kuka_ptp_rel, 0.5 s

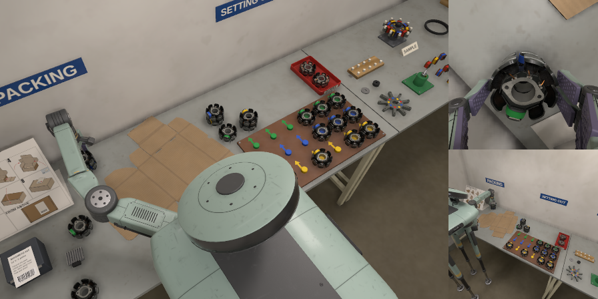R joints -48 97 87 53 86 97 119, 849 245 53, 0 0 -100, -83 56 0, 86. Torso joints 566. Base. Camera -119 190 1225, 48 -31 -82, -55 -83 0

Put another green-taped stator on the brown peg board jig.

GRIP(72.1)
